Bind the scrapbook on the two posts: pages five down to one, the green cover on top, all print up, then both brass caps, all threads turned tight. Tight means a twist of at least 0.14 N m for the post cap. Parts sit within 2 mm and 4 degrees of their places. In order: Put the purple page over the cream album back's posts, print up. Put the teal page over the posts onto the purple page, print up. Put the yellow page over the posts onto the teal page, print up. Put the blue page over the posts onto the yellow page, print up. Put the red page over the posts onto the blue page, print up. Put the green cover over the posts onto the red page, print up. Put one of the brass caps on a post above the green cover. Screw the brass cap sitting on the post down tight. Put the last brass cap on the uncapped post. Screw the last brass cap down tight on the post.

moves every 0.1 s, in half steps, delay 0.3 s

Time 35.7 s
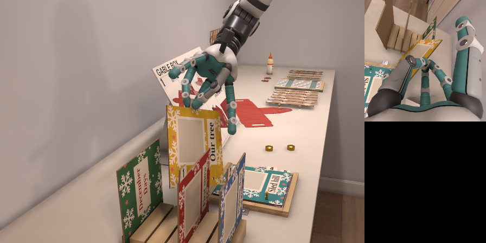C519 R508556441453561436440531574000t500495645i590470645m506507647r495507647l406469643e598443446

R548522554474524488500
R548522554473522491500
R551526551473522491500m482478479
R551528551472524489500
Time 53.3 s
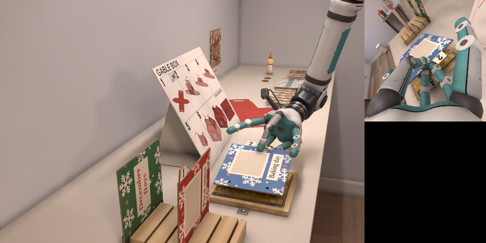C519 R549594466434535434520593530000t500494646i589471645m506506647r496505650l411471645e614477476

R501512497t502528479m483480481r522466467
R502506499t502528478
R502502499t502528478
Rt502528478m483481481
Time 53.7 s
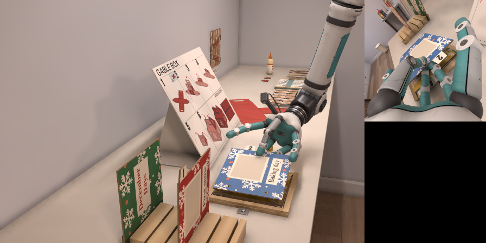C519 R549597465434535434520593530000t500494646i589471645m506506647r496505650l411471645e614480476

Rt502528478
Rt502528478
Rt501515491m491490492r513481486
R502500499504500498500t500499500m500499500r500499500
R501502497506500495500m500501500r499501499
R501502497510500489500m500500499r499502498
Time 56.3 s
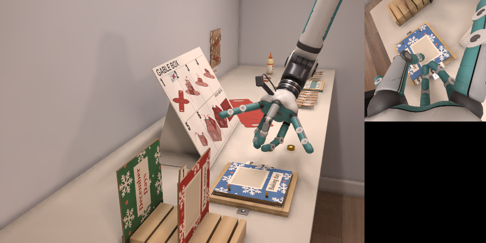C519 R548588465451566443515571569017t500484646i613463629m510513647r491513647l388464630e610456470

R451448417527458520500
R451448417527458520500
R450448415526458521500
R449450416526458521500
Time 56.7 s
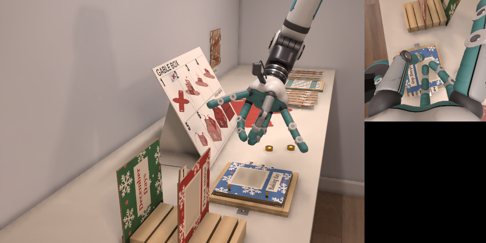C519 R538577448459572444482554582017t500484646i613463629m510513647r491513647l388464630e604444456

R449452416526458521500
R450452415527458520500
R450452415527458520500
R451456417526458521500
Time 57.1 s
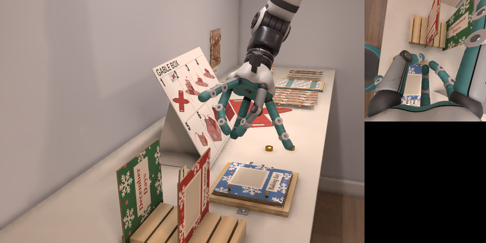C519 R527567430465577447449532580017t500484646i613463629m510513647r491513647l388464630e600434441

R454466422525460519500
R456474428522464518500
R464488440519470515500
R473500453515476513500
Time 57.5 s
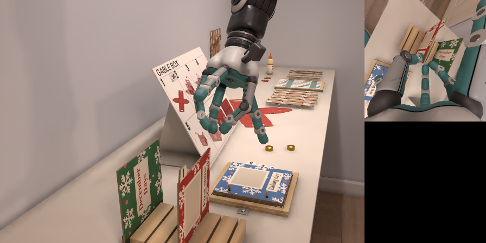C519 R516558412469583453423507563017t500484646i613463629m510513647r491513647l388464630e598427426

R483512468511482508500
R490518483507490505500
R497512495
R502502499
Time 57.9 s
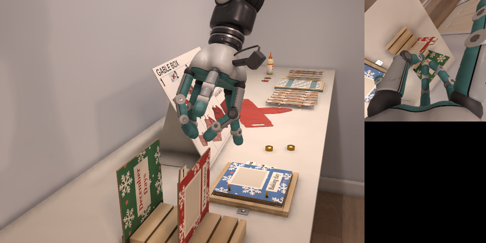C519 R508556399470586458411491545017t500484646i613463629m510513647r491513647l388464630e596427417

hold
hold
hold
R503498501
R504498503
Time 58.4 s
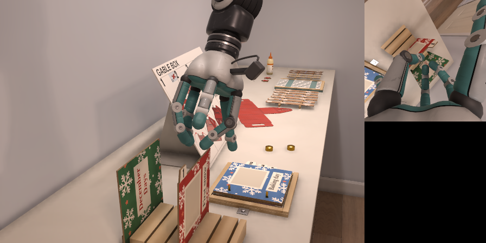C519 R507559398470586459410489543017t500484646i613463629m510513647r491513647l388464630e595429415

hold
R504498503
R504498503
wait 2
R504524503
R502550504498498501500
R502558504
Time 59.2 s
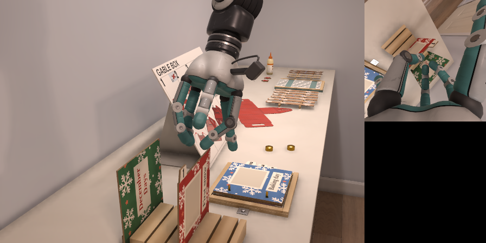C519 R507559398470586459410489543017t500484646i613463629m510513647r491513647l388464630e595429415

R502550504
R503532501
R503514501
hold
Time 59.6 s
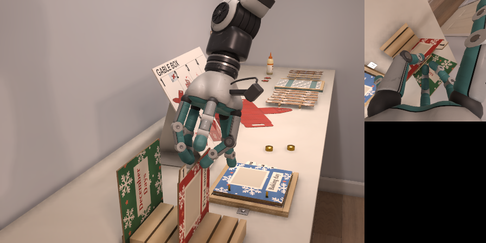C519 R507569399470586458410489542017t500484646i613463629m510513647r491513647l388464630e591435416

hold
Rt500501500m499499500r501498499l499500499
Rt500505500m497496500r503495499
Rr503495500
Rt500505500m497496500r503496500
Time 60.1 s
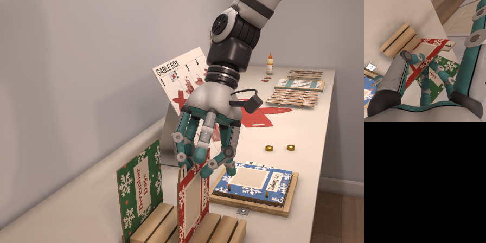C519 R507572399470586458410489542016t500484646i613463629m510513647r491513647l388464630e589439416

Rt500505500m497495500r503496500
Rt500505500m496495499r504495501
Rt500505500m495494502r504495502
Rt500506496i499500501m493492498r505495495
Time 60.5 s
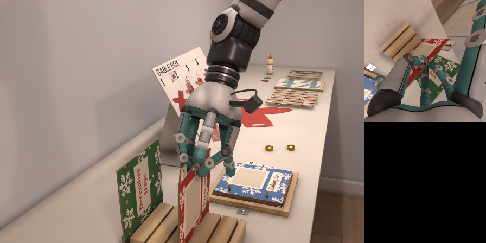C519 R507572399470586458410489542007t500489647i613463629m507510647r493509647l389464631e589439416

Rt500517487i495502504m488485486r512485485l501500501
Rt500527477i494502505m483478475r517478475l504501503
Rt500529475i494502505m482477474r519477475l506502505
Rt500527477i494502505m483477476r518476477l506502505
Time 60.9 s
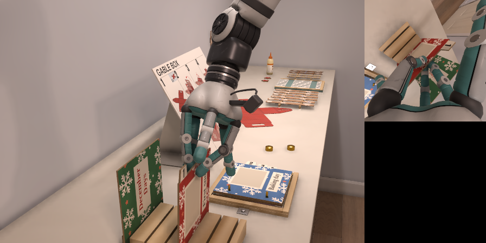C519 R507572399470586458410489542001t500492647i612463629m506506650r494507649l389464631e589438416

Rt500526478i494502505m483477477l506502505
Rt500526479i494502504l506502505
Ri494502504r517476477l504501503
R503494501i494502504
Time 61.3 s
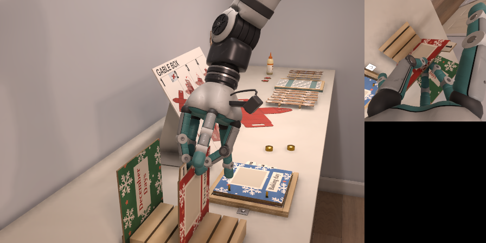C519 R507572399470586458410489542000t500495644i605466636m506507647r495507647l395466636e589439416

R504480500i493502504
R505460502i493502504m483477478
R506438508497502499500
R510426515494506496500i496501502
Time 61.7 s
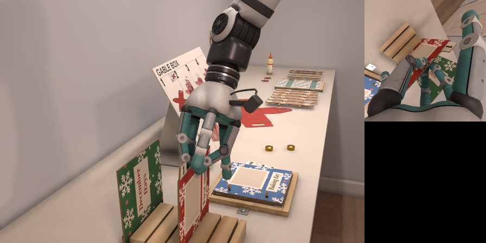C519 R507572399470586458410489542000t500495644i597468641m506507647r495507647l400467640e589438416

R521440534486514494500
R530466552478520491500
R535488559474524488500
R535500559472524489500
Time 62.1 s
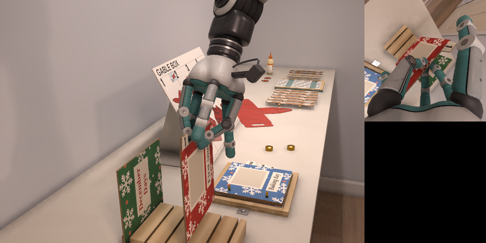C519 R508559401470585457411491545000t500495644i591470644m506507647r495507647l400467640e594431417

R535508559472524489500
R535512559474522488500
R537514558474522488500
R535514559474524488500
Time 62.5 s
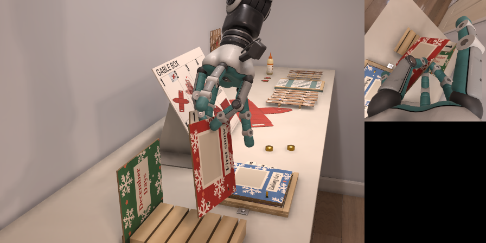C519 R515557413468578446421509560000t500495644i590470645m506507647r495507647l400467640e597428426

R536518560474524488500
R536518560475524490500
R537518558475524490500
R536518556472524489500
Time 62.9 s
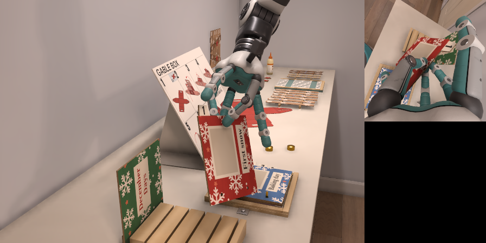C519 R522560425464570438434528570000t500495644i590470645m506507647r495507647l400467640e599433437

R537520558472524489500
R537522558475524490500i499501500m483478479r517475476
R537524558475524490500
R536524556474524488500
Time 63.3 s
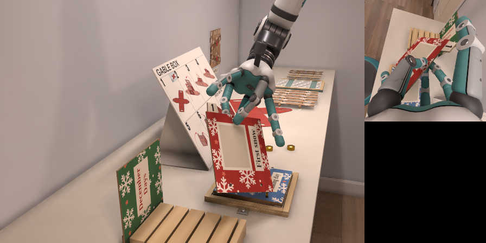C519 R529564437458560432450547573000t500495644i590470645m506507647r495507647l400467640e601439448

R536526556474524488500
R536528556475524490500
R536528556475526490500
R536528556475526490500
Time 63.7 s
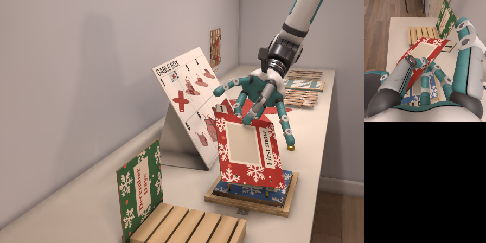C519 R537569450450551430468565569000t500495644i589471645m506507647r495507647l400467640e605447460

R536530556475524490500
R535532554475524490500
R534532552474524488500
R535534550474526488500
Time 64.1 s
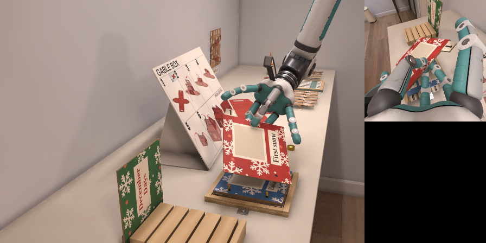C519 R544576462440542431486579560000t500495644i589471645m506507647r495507647l400467640e610457470

R532536544477526489500
R530536539477524489500
R522534527480522490500t501526478m484478480r517474476
R515530513483518493500
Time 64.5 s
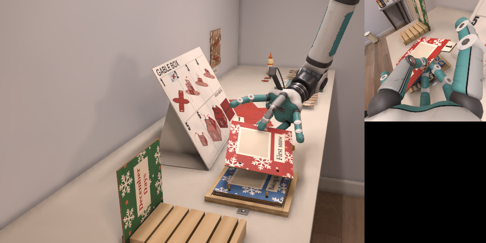C519 R551583474431534436503589545000t500495644i589471645m506507647r495507647l400467640e617468478

R506524495488512494500
R499518485492508497500
R498510486
R501502493500502500500
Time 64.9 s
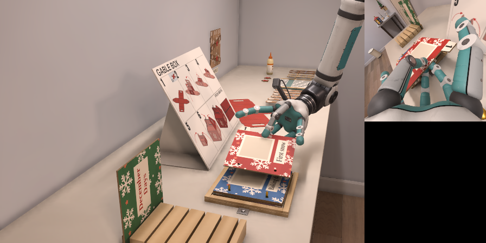C519 R555590479425530442515594530000t500495644i589471645m506507647r495507647l400467640e622477482

hold
R502498499500500500500
hold
R499498494
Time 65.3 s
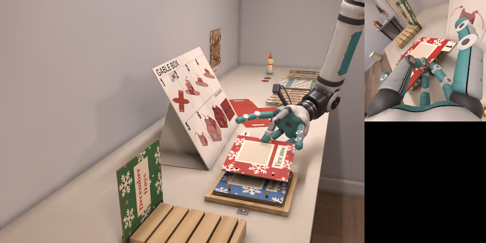C519 R554592477423530443517595527000t500495644i589471645m506507647r495507647l400467640e622479481

R488498470500502496500
R477498447503502492500t501526478m484479481r517474475
R476500445
R484500457
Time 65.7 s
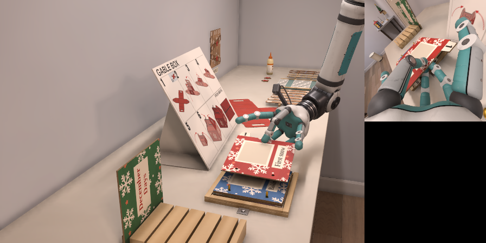C519 R554593477423530443517595527000t500495644i589471645m506507647r495507647l400467640e621479481

R491502473
R497504484
R498508492
R500510496
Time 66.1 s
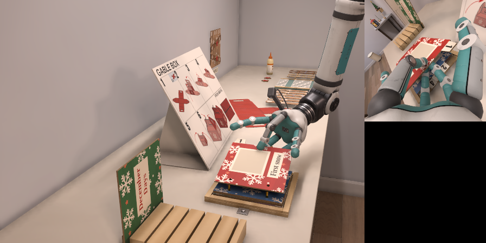C519 R549593466424533444520594528000t500495644i589471645m506507647r495507647l400467640e615475477

R502514499
R502516499
R502510499
hold
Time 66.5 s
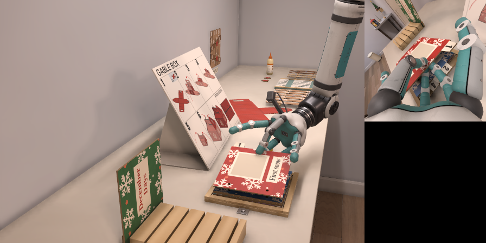C519 R549595465424533444520594528000t500495644i589471645m506507647r495507647l400467640e614477476

hold
hold
hold
hold
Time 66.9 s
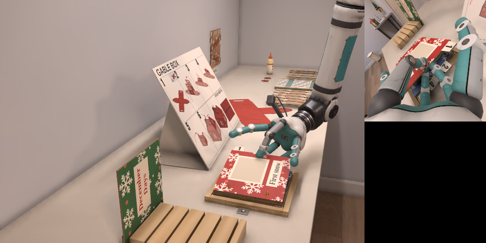C519 R549597465424533444520594528000t500495644i589471645m506507647r495507647l400467640e614479476

R501498497
hold
Rt501526478m484480482r518473474
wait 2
R501498497501500497500t500514490m492489492r510485489
R499500498504500494500t500499500m500499500r500499500
R499500498508500489500m500501500r499500500
R501502497511500486500m500500499r500500499
R500504496514500482500t500500499m500500499r500500499
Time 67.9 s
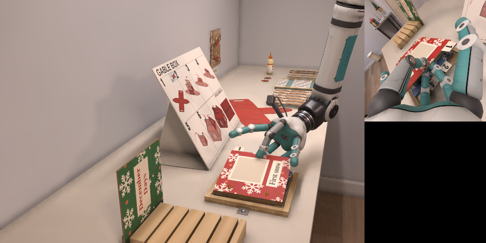C519 R549598465424534444521594528000t500495644i589471645m506508648r495507647l400467640e614479476

R500504496515500480500t500499500i502499499m500500499r500500499l499500499
R499502498511500486500t500494500i503499499m502503499r497503499
Rt500492501i513496493m502504498r497504498l495498496
R502498499t500492502i516495490m501502499r498503499l492497494
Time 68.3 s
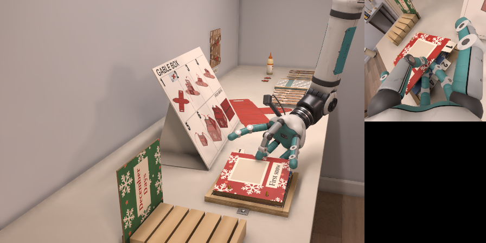C519 R548599465428545447530589535004t500493644i589471645m508510648r494510648l400467640e612473475

Rt500497502i515495490
Ri511496492r499501501l490497491
Ri507497494
R504498505t500499500m500501500r498502501l493498494
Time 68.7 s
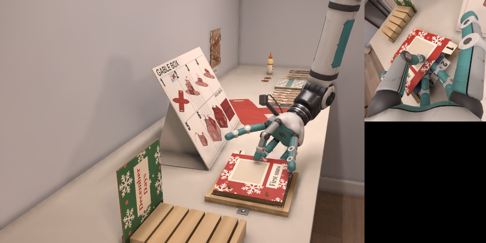C519 R548599465431552450536585539013t500485645i600468639m509512646r492511645l399467639e611469473

R511498513t500499500i502499498r498503501
R518496523501500497500i503499497l494498494
R522490532506498495500r499503501l497499497
R514476529513492494500i501500499r501500500
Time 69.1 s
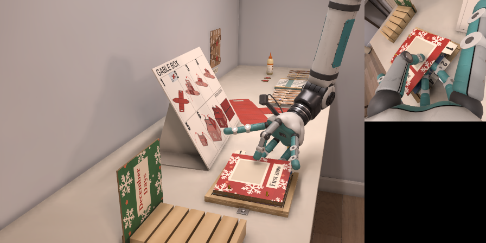C519 R549599465431552450536585539015t500485647i611464631m509513647r491512646l392465634e611469473

R500462513519482498500i502500498r501499500
R478454491526474503500
R457450470528466507500
R441446451528460511500
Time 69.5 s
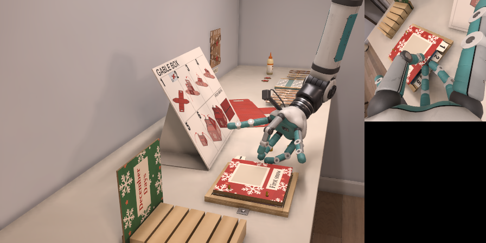C519 R552597471434557451537582544018t500484647i612464630m509513647r490515647l389464631e614466475

R432444442529456515500r500499500
R429446434530454517500
R427448431528454517500
R424448430528456517500
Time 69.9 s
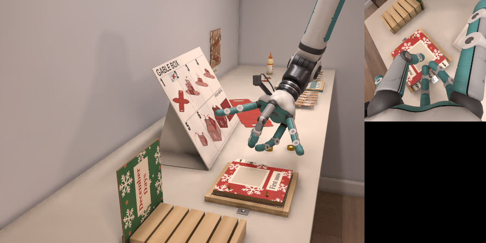C519 R544587466443564448520572566017t500484647i611464631m509513647r490514647l389464631e609455468

R424448430528456517500
R423448428527454518500
R423450428527454518500
R423450428527456518500
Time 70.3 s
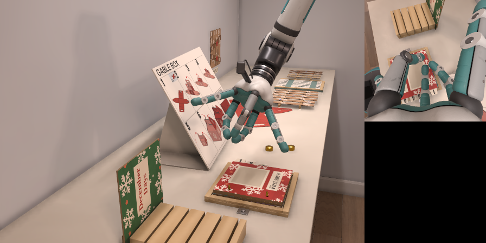C519 R528577451454569445486556582016t500484647i611464631m509513647r490513647l389464631e601446454

R425450427528456517500
R426452429528454517500
R424454430527454518500
R427460431527456518500
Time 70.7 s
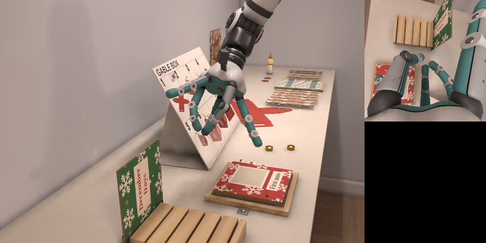C519 R511566436463575446452534581016t500484647i611464631m509513647r490513647l389464631e595442441

R431468435526460517500
R441480442520466515500
R453496454517470512500
R467508467513478509500
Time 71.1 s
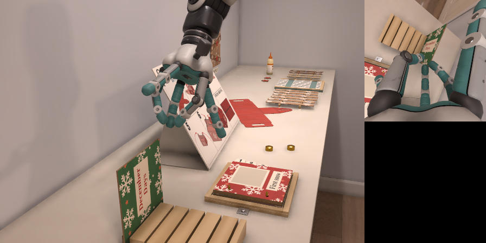C519 R497558422470581450427514567016t500484647i611464631m509513647r490513647l389464631e590442429

R477516480508486507500
R489514490504494505500
R499506498
hold
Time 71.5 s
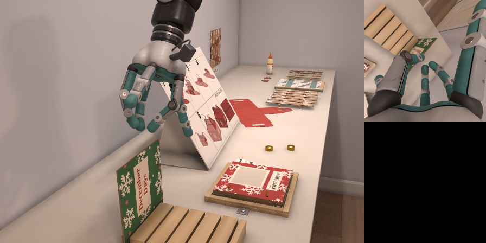C519 R483556410474586456411496545016t500484647i611464631m509513647r490513647l389464631e586448421

hold
R503498501
R504512503
R504536505498498501500
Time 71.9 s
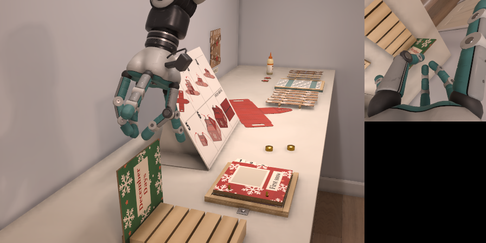C519 R482558408474587457410494543016t500484647i611464631m509513647r490513647l389464631e585451420

R504554505
R504556503
R503542501
R503520501
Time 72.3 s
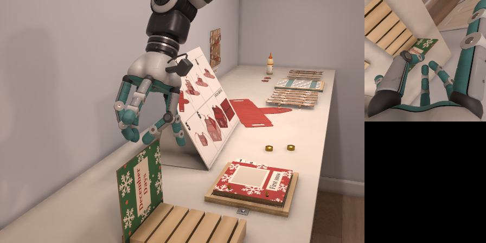C519 R482562409474586457410494542016t500484647i611464631m509513647r490513647l389464631e584454421

R503506501
hold
hold
Rt500502500i502499498m499498500r502498500
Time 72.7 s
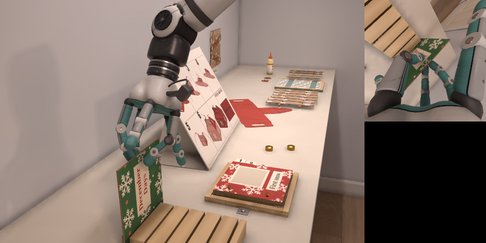C519 R482571409474586456409494542016t500484647i611464631m509513647r490513647l389464631e582460421

Rt500505500m497496500r503496500
Rt500505500m497496500r504496500
Rt500505500m497495500r504495500
Rt500505500m497495500r504495500
Rt500505500m496495500r505494501
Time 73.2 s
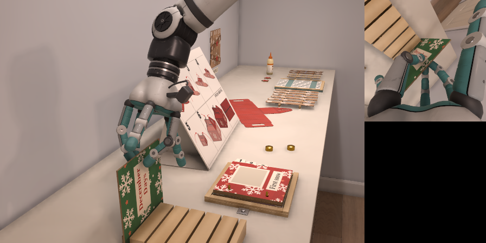C519 R482572409474586457409494542013t500486647i612464630m508512647r492511647l389464631e582461421

Rt500501499m495494501
Rt500512491i499500501m491490491r509489490l500501500
Rt500523482i496501503m485481481r515480480l503501502
Rt500530475i493502506m481477473r519476473l505502505
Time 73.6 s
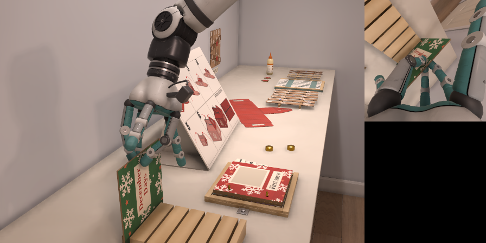C519 R482572409474586457410494542004t500491647i612464630m507508649r494508649l389464631e582461421

Rt500528477m482478476l506501504
R504496503i494502505m482477477r518476476l505501503
Ri494502505l505502504
R504496503i494502505l506502504
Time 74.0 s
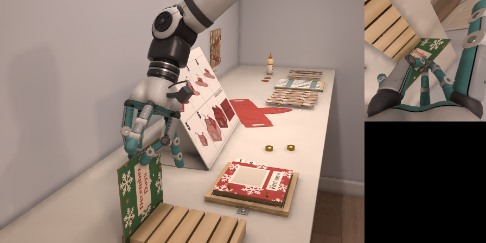C519 R482572409474586457410494542000t500493645i608465633m506506647r495506648l394466635e582461421

R506496504l506502504
Ri498501501l503501502
R504496503l503501502
Ri499501501
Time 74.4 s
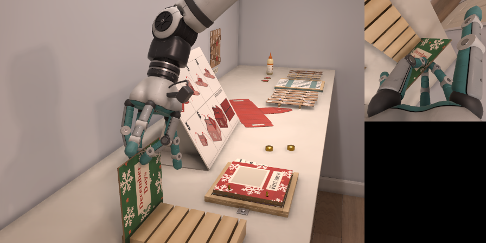C519 R482572409474586457410494542000t500494645i601467639m506506647r495506647l400468640e582460421

Ri496501502l501500501
R503490501
R503474501i499500500l499500499
R506454504500502500500i498501501l497499498
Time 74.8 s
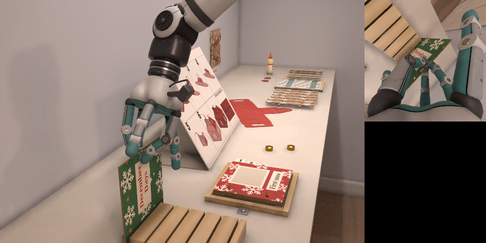C519 R482571409474586457410494542000t500494645i599468640m506506647r495506647l404469643e582460421

R511434508497504499500i496501502
R519428517491508495500
R535448532483514493500
R547474542477520489500t500527479i497501501
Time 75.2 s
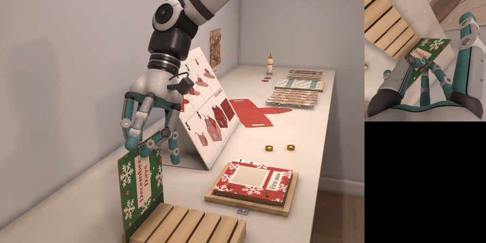C519 R482567409473586457410494543000t500494645i595469642m506506647r495506647l405469643e583456421

R552492548474524488500
R554502547474524488500
R554508547474524488500
R551510546474524488500
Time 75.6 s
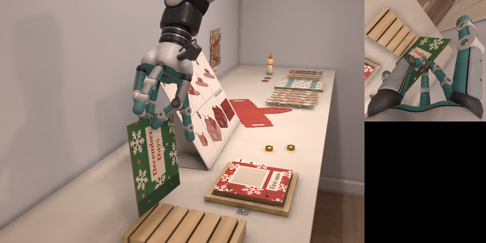C519 R489556415473583450415503552000t500494644i591470644m506506647r495506647l402468641e588446426

R551514546475524490500
R554518547475524490500
R554518547474524488500
R553518546474522488500
